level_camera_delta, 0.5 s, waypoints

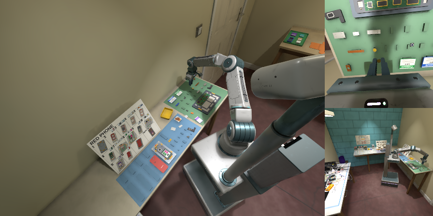R 181 915 981, 0 100 0, -65 0 -76, 11. Base. Camera 985, -7 79 62, 100 8 0

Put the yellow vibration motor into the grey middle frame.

R413500312499500500499 B500500500
